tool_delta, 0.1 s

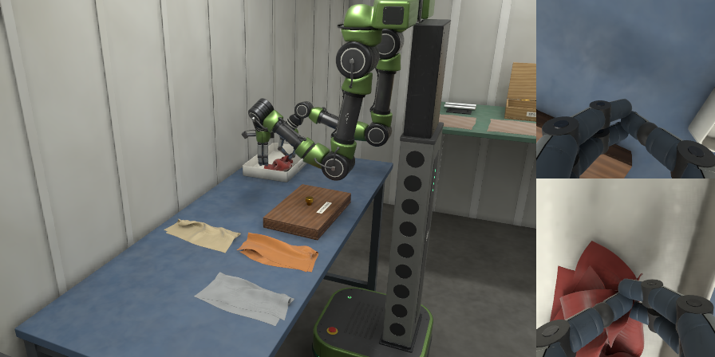R 87 779 2191, 1 100 0, 98 -1 -18, 0, tips 0 -3 141, 12 3 143, -12 7 145. L -25 687 1866, 0 100 -1, 9 1 100, 0, tips 0 5 145, 12 -4 146, -12 -4 146. Base. Camera 1690, 0 38 93, 100 1 0

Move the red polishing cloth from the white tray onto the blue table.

R502502480500500500500t500510495i500493497m500487494 L500500500t500500500i500502499m500502499 B500500500
